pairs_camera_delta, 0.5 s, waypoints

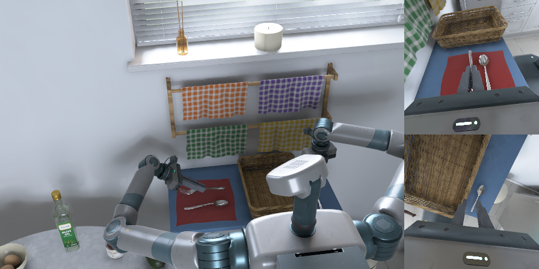R 460 183 1836, 2 78 63, 95 -21 23, 30. L -2 229 1907, 82 40 41, 13 58 -81, 6. Base. Camera 1364, -5 -81 -58

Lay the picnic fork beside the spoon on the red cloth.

R: position x=+29 y=+52 z=+42 rotation rx=-2.6 ry=+9.8 rz=+5.7 | L: position x=+9 y=+27 z=-18 rotation rx=+0.0 ry=+0.9 rz=+0.6 grip=-6 | base forward=+0 left=+0 turn_left=+0.0
